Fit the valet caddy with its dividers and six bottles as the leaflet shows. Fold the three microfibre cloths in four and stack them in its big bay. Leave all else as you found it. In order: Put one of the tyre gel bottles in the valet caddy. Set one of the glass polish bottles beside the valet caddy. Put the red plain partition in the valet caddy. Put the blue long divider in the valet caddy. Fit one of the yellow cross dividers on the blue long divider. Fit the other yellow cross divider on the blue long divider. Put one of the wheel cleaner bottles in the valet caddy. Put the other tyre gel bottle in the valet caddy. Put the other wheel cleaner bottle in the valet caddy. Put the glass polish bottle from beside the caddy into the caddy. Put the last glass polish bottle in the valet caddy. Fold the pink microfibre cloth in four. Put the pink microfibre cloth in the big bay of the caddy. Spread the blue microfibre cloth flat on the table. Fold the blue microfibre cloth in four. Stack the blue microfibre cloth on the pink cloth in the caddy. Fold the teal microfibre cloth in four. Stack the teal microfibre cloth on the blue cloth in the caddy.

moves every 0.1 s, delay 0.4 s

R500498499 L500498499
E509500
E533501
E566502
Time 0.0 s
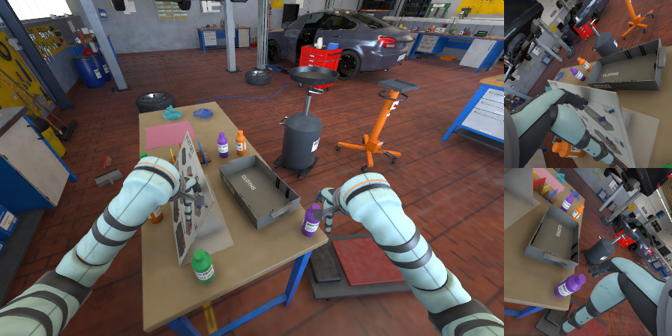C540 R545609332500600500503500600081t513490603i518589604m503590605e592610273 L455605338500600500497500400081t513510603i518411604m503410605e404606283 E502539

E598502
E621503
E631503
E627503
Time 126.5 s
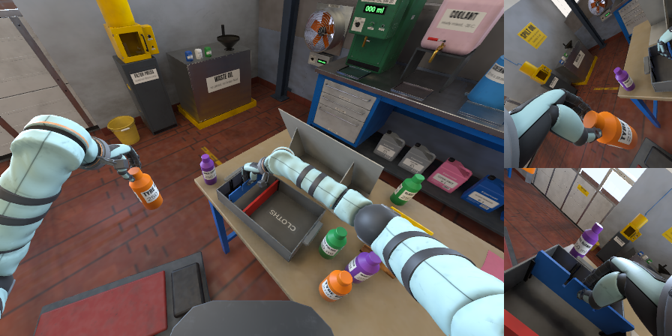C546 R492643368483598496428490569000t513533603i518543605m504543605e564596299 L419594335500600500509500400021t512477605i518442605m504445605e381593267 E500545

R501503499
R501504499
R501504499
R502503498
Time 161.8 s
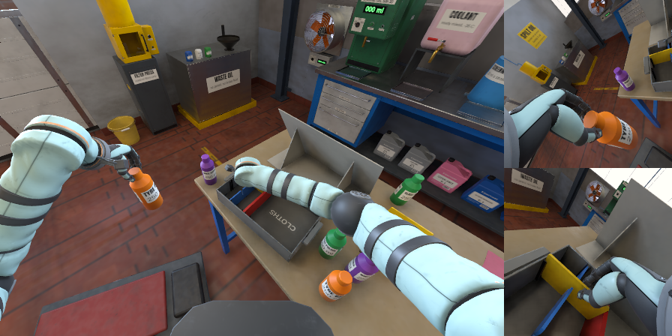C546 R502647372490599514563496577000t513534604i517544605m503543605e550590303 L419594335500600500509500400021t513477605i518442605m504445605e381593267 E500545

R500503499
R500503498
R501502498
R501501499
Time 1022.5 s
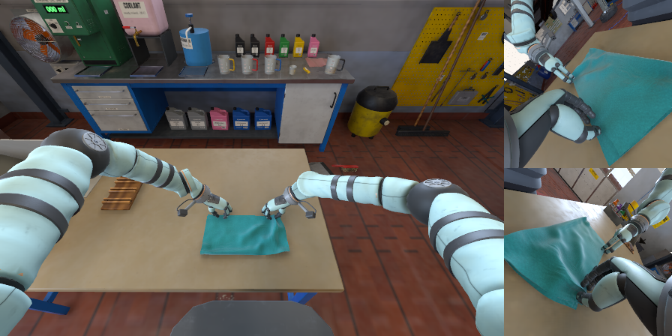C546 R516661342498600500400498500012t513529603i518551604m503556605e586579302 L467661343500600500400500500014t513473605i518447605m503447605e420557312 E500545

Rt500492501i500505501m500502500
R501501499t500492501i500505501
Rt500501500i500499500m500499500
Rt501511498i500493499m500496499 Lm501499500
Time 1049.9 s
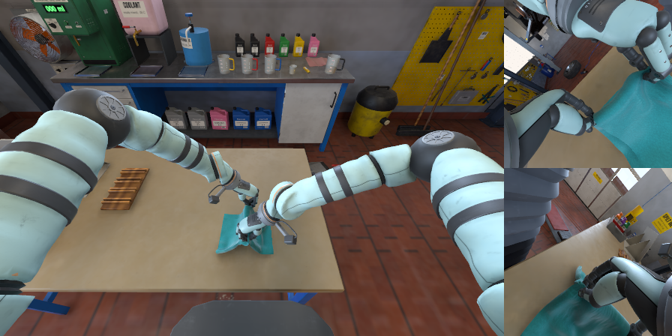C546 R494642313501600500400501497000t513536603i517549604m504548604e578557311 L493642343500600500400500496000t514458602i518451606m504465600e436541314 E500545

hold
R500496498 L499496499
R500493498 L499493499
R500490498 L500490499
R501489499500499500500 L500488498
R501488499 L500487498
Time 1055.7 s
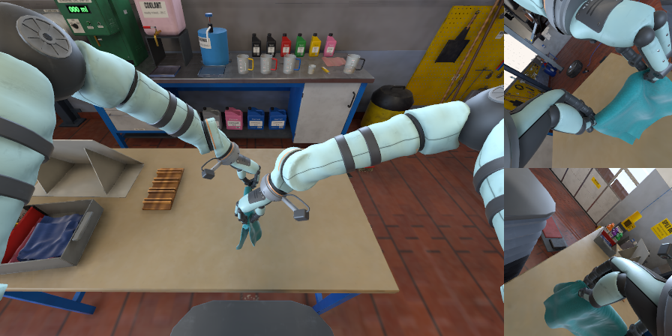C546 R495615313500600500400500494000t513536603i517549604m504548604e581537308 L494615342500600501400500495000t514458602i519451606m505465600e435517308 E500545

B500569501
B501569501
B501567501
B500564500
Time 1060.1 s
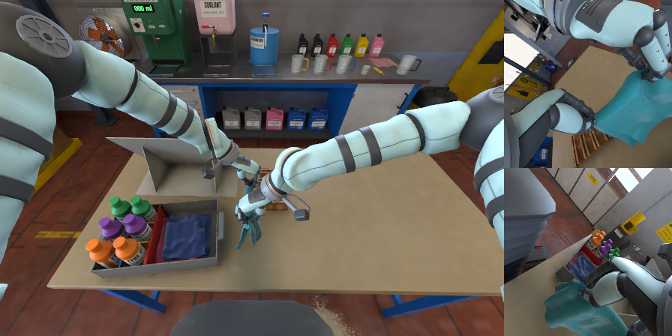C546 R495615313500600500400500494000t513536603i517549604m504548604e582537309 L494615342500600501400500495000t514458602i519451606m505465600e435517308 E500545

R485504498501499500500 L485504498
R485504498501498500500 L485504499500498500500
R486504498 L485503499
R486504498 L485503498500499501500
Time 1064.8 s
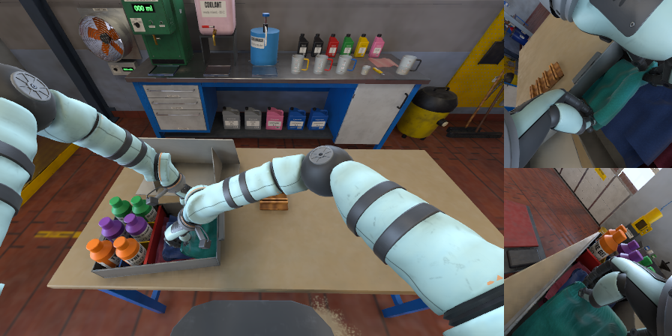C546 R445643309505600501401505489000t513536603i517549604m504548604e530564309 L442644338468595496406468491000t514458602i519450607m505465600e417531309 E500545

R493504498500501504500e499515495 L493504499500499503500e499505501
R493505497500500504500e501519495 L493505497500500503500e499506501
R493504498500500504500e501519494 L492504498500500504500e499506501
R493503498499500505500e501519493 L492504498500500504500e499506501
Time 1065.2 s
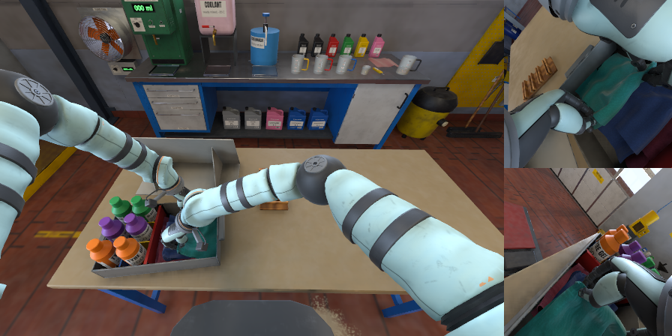C546 R442646309501600500401501489000t513536603i517549604m504548604e529568307 L439646338462593496408462490000t514458602i519450607m505465600e416533309 E500545

R493504498499500505500e501519492 L493503498500500503500e499506501
R494504498500500505500e501517493 L493503498499500503500e499506501
R495503498500500505500e501515493 L494503498500500503500e499506501
R496502498e500512494 L496502499500500502500
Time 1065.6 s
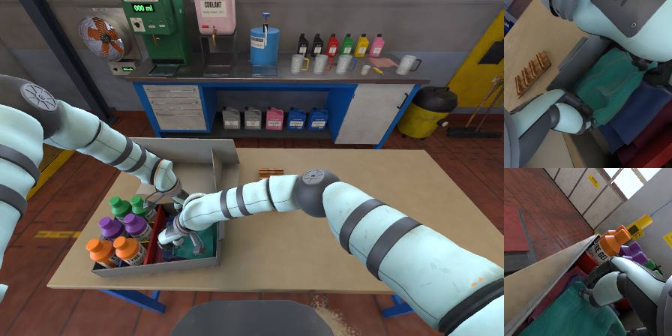C546 R437649308494600499401494490000t513536603i517549604m504548604e529577304 L434649337457590495410457490000t514458602i519450607m505465600e415535310 E500545

R497500498500500502500e499508496 L497500499500500502500
Re500504498 L499499498
hold
hold
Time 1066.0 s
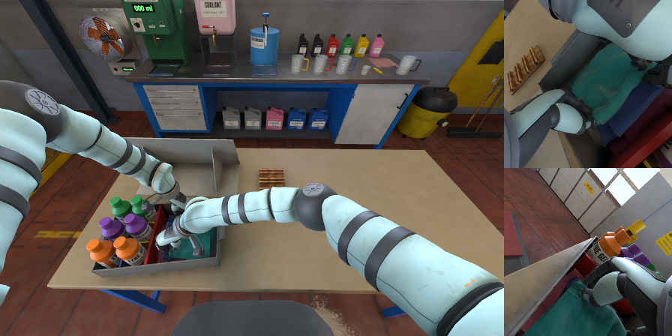C546 R434651308488599498401488490000t513536603i517549604m504548604e529582302 L431651337454589495412454490000t514458602i519450607m505465600e415537310 E500545

R501499498 L501499499
hold
hold
Rt505530482 Lt504472481i497528486
Rt503521489i500484493m500495497 Lt502482489i498522490m499496501
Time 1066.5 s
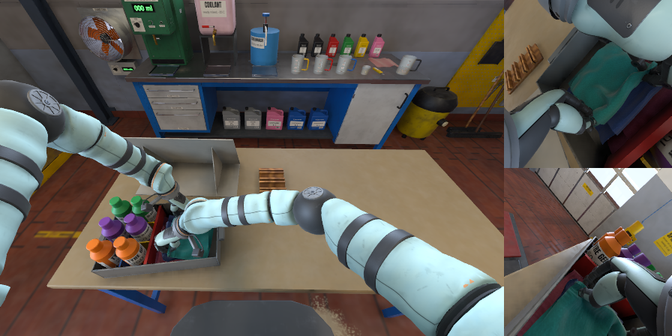C546 R433651308487599498401487490000t513536603i517549604m504548604e529584301 L431651337453588495412453490000t514458602i519450607m505465600e415536310 E500545

Rt501501499i500498499m499503500 Lt499504499i499505497m499486504
Rt499487501i499508500m499509501 Lt499519502i500494498m499479505
Rt498484502i498510501m499509501 Lt499523503i500492499m499479506
Rt499483502i499510501 Lt499524503i499492499m499482504
Rt500492501i500504501 Lt500511501i499494500
Rt500498500 Lt500502500
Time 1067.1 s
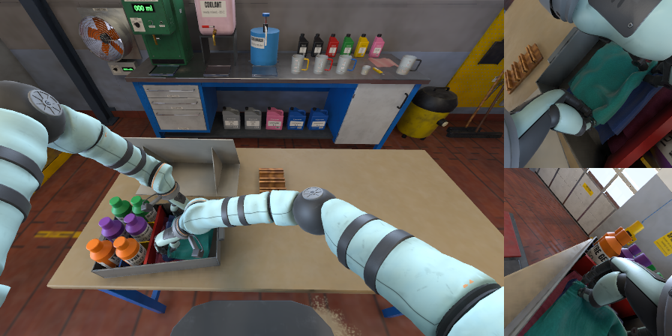C546 R433651308487599498401487490004t514534603i518550604m504551604e529584301 L431651337453588495412453490000t513461602i518449606m504457602e415537310 E500545

Ri500499500 Lt500498500
Rt500501500
Li500501500
Lt500499500m500502500
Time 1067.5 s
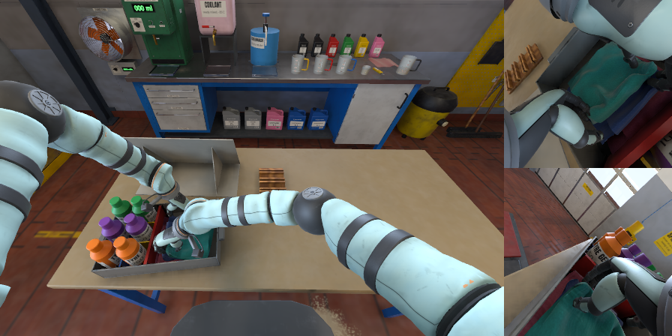C546 R433651308487599498401487490025t513520604i518558606m503558605e529584301 L431651337453588495412453490028t513480605i517440605m503440605e415537310 E500545

Li500502500
Lm500502500
Li501502500
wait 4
Li499500500
hold
hold
hold
R501495499 L501495499
R501492499t500499500i500501500m500501500 L500492499t500501500i500499500m500499500e493497497
R501489498 L500489499500501499500
R500487498501500499500 L500488499i501498500
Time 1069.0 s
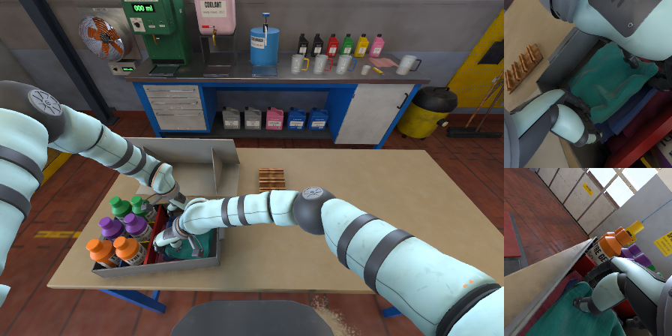C546 R433651308487599498401487490025t513521604i518558605m503558605e529584301 L431651337453588495412453490024t513479605i517442605m503442605e415537310 E500545

R501487498i500501500 L500487499500500499500t500501500
R502486499500501498500t500499500m500501500 L501486499500500498500e490495495
R502486499 L503486500500500498500e487497494
R502486499500500498500 L503485500501500498500i499500500e488496494
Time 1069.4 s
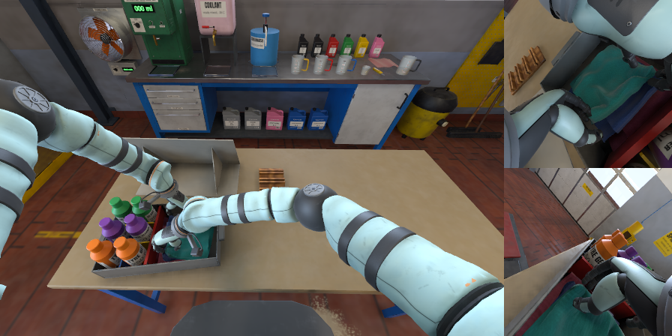C546 R433648307487599499401487489026t513520604i518558605m503559605e529582302 L430649337454589495412454491026t513480605i518441605m503441605e413535309 E500545

R504485499 L503485499501500497500e488497494
R505486499501500498500 L504486499500500496500e488499494
R505488499501500498500 L504488499500500497500e489499494
R504489498500500498500 L504489499500500497500e491499495
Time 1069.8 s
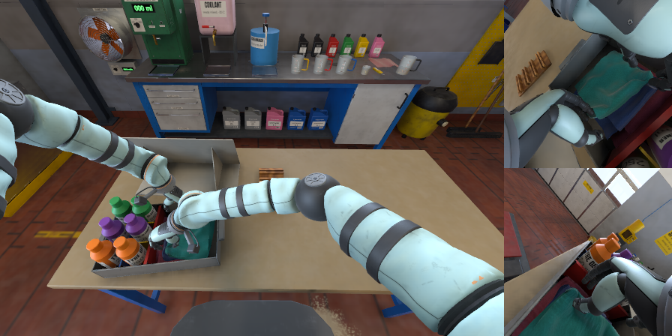C546 R434642307490600499401490490028t512519604i518559605m503560605e529576305 L431642337457590496410456491027t513480605i518440605m503441605e408531306 E500545

R503491499 L504491499e491500495
R503494499500500499500 L503493499500500498500
R502496499
hold
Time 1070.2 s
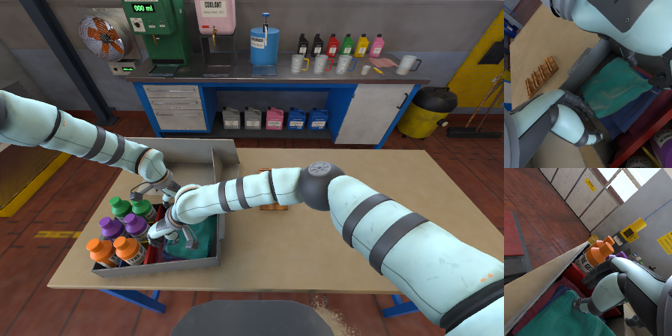C546 R435638308493600500401493490028t512519604i518559605m503560605e530572307 L432638337461592496409460491027t513480605i517440605m503441605e404530304 E500545

hold
hold
hold
hold
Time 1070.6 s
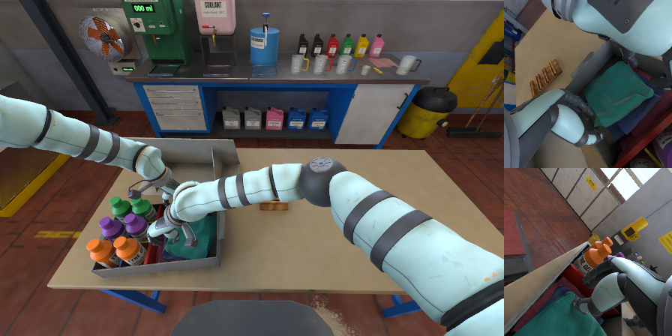C546 R436636308494600500401494490028t512519604i518559605m503560605e530569307 L433636337463593496408463491027t513480605i517440605m503441605e401530302 E500545

R502497499 L501498499
R507493499500500499500 L503495499501500499500
R512488499t500499500i500501500 L507492500501500498500t500501500m500499500e494502497
R517483499500499498500 L510489500501500496500
R521479500500499497500t500498500i500502500m500502500 L511488500501500495500
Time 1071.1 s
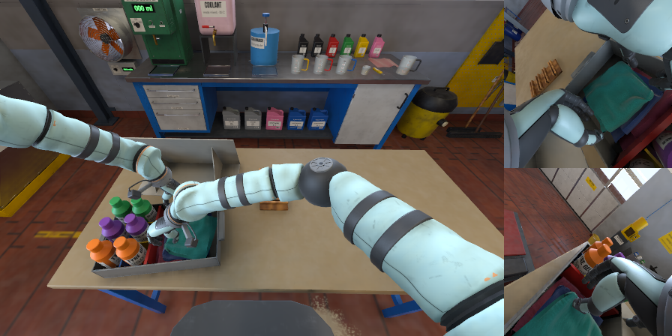C546 R436636308494600500401494490028t512519604i518559605m503560605e530569307 L433636337463593496408463491027t513480605i517440605m503441605e401530302 E500545

R524478500500501498500 L511487500500500495500
R527480500500502498500t500498500i500502500m500503500e521478508 L512486501500500494500t500501500i500499500m501499500
R529483501500502498500t500498500i500502500e523479507 L513486501501499494500
R530485501500503498500t500498500i500502500m500502500 L513487500501498494500t500502500i500498500m500498500
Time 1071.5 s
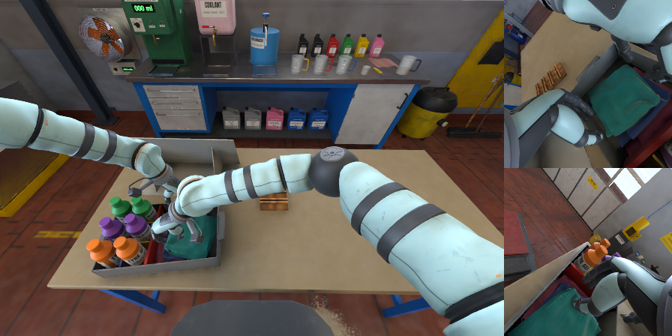C546 R442630308497600500401497489029t512519604i518560605m503560605e534565310 L436633338467594497406467490028t513481605i517440605m503440605e399530301 E500545

R531488501499505499500t500496500i500504500m500503500 L514487500501498495500
R532490501499505500500t500497500i500502500m500502500 L514487500501498495500t500502500i500498500m500498500
R533491501500505500500t500495500i500505500m500505500 L514487500501497495500t500502500m500498500
R533491501500506499500t501498500i500502500m500502500 L514488500501496495500t500502500i500498500
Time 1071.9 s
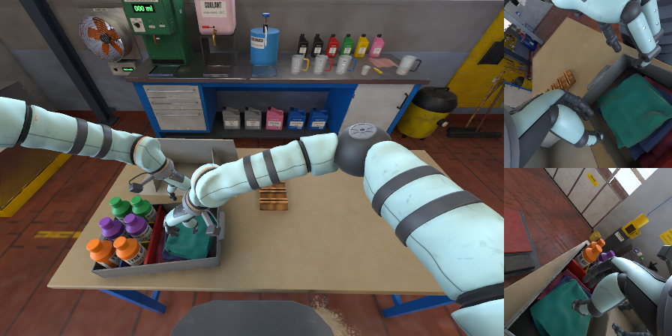C546 R453622309499600500400499493034t512517604i518562605m503563605e544555314 L441627339476597498404476489030t512482605i517439605m504439605e397529299 E500545

R532491501500506499500t501494500i500505500m500505500 L514488500501495496500t500503500i500497500m500497500
R531490501500505500500t500498500i500502500m500502500 L514489500501495496500i500498500m500498500
R532490501500505500500t500494500i500506500m500506500 L515490500501495496500t500504500i500496500m500496500
R532491501499506499500t500498500i500502500m500502500 L515490500502494496500t501502500i500498500m500498500
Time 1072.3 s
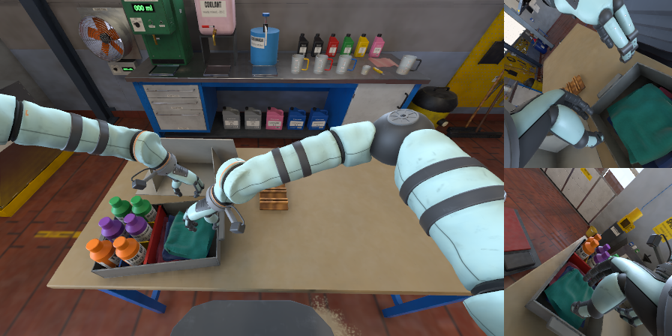C546 R467618310499600500400499501042t512513604i518566606m503567605e558550315 L447622339483599498403483485034t512484605i517437605m503437606e395528297 E500545

R532492501499506499500t500494500i500506500m500506500 L515490500501494497500t501505500i500495500m500495500
R532493500500506500500t500497500i500502500m500502500 L514490499501494497500t500502500i500498500m500498500
R532494499500507500500t500494500i500505500m500505500 L514490499501493497500t500506500i500495500m500495500
R533495498500507500500t500497500i500502500m501502500 L515490499501493497500t500502500i500499500m500498500
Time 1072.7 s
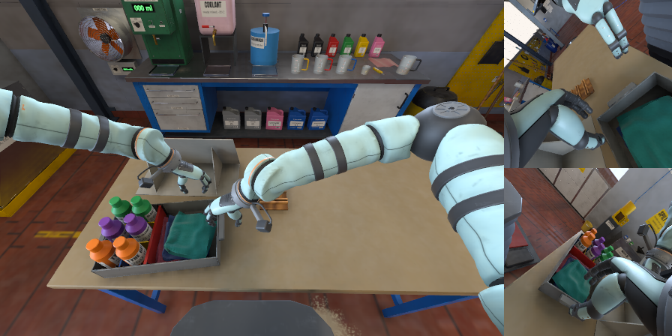C546 R481614311499600500400499510051t513508605i518571606m503571605e572546313 L453618340490599499403490477041t512487605i518434605m503434606e396526297 E500545

R533496498500508499500t500495500i500505500m501505500 L515490499501494497500t500506500i500494500m500494500
R532496498500508499500t500497500i500503500m500503500 L515490499501494497500t500502500i500498500m500498500
R532496498500508500500t500495500i500505500m500505500 L515491498501493498500t500507500i500494500m500494500
R532497498500508500500t500497500 L515491498501493499500t500503500i500498500m500498500
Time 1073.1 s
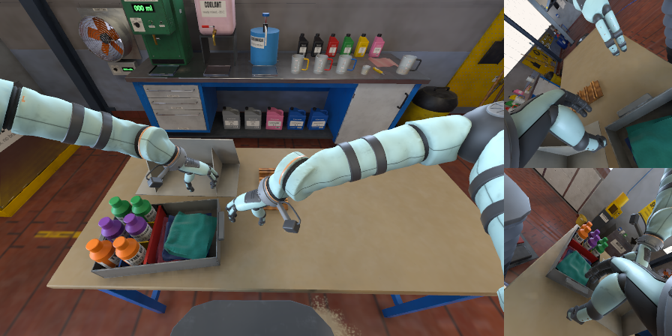C546 R497612312499600500402499521061t513503605i518576606m503576605e589543306 L461614340495600499406495466050t513492605i518429605m503429606e400520298 E500545

R532497497499508499500t500496500i500504500m500504500 L516491497500494499500t500507500i500493500m500494500
R532496497499508499500t500497500m500503500 L516491497500493499500t500503500i500497500m500497500
R532497497500508500500t500496500i500503500m500504500 L516491497500493499500t500507500i500493500m500493500
R532497498500508500500i500503500 L516492496500493499500t500503500i500497500m500496500
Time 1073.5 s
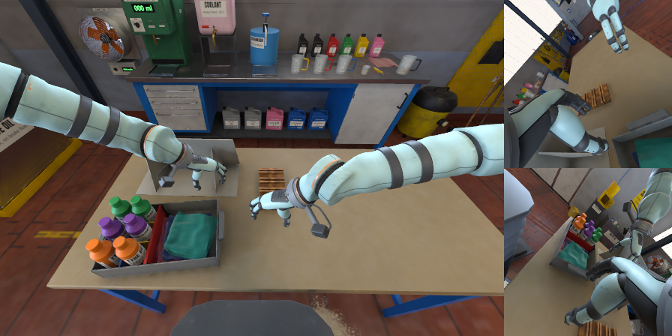C546 R511610311499600500406499534071t513498605i518581606m504581605e603541298 L467610340498600500410499456060t513497605i518424605m503424606e407514299 E500545

R531496498500509499500t500497499i500503499m500504500 L516492496501493500500t500506499i500494499m500493499
R531497497500509499500t500498499i500502499m500503500 L515492496501494500500i500497500m500496500
R528497498500507500500t500497499i500503499m500503500 L513493496500494500500t500506499i500495499m500495500
R523497498500506500500 L512493497500495500500t500502500i500499500m500499500e518492499
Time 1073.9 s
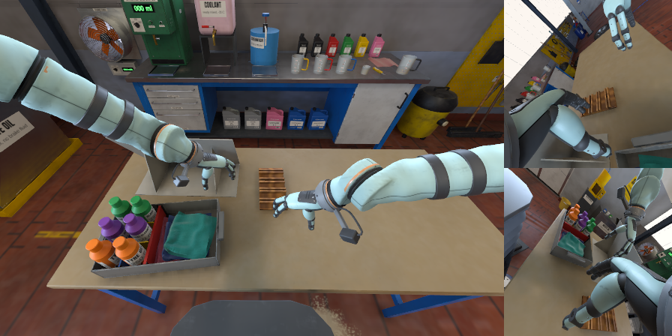C546 R526609311499600500411499545080t512493604i518586605m503585605e614539286 L474607339500600500415500447073t512503605i518418606m503418606e417507299 E500545

R518498498500505499500i500505499m500502500 L509494498500496500500t500503499i500498499m500497500e512495499
R512498499500504499500 L505496498500497500500
R506498499
hold
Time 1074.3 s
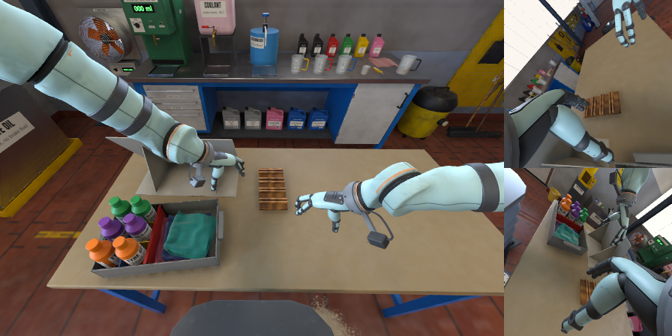C546 R537609310499600500416499554081t512491603i518585606m503588605e620537276 L480605339499600500420500440081t512508604i518413605m503413606e426502299 E500545

hold
hold
hold
hold
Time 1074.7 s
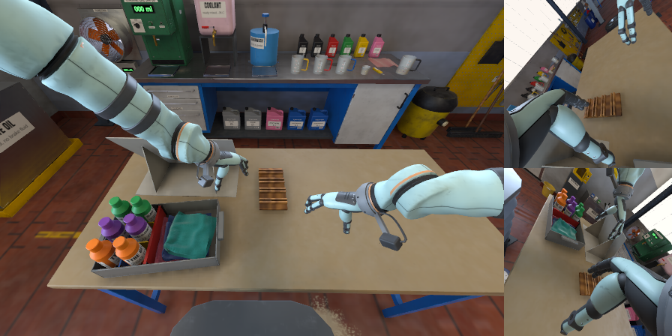C546 R542608310500600500419500558081t512490603i518589604m503589606e623535270 L482604338499600500422500437081t512510603i518415605m503411606e430500298 E500545

hold
R497499499
hold
L498499499
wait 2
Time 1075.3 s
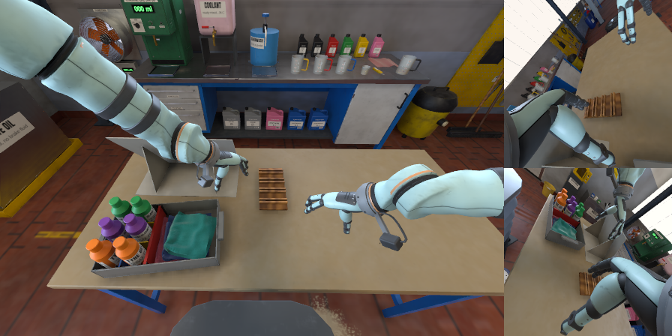C546 R542609310500600500419500558081t512490603i518589604m503589606e623535270 L482604338499600500422500437081t512510603i518415605m503411606e430501298 E500545

hold
hold
hold
hold
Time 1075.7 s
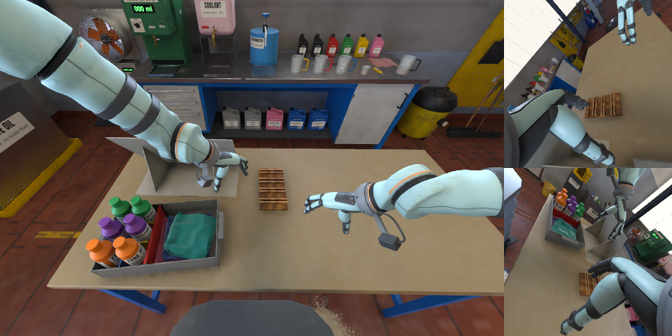C546 R542609310500600500419500558081t512490603i518589604m503589606e623535270 L482604338499600500422500437081t512510603i518415605m503411606e430501298 E500545

hold
hold
hold
hold
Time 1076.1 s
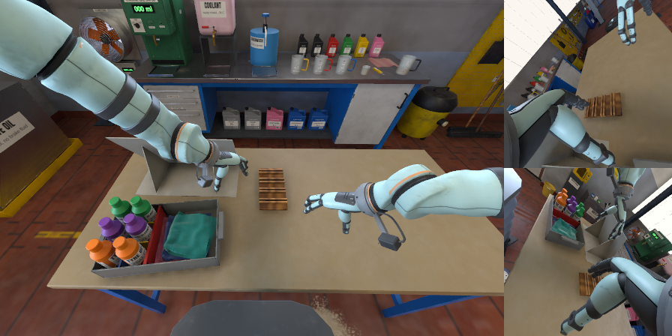C546 R542609310500600500419500558081t512490603i518589604m503589606e623535270 L482604338499600500422500437081t512510603i518414605m503411606e430501298 E500545

hold
hold
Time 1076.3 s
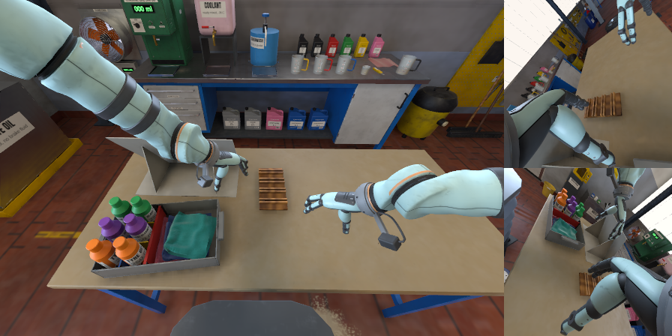C546 R542609310500600500419500558081t512490603i518589604m503589606e623535270 L482604338499600500422500437081t512510603i518414605m503411606e430501298 E500545

hold
hold
hold
hold
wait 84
done
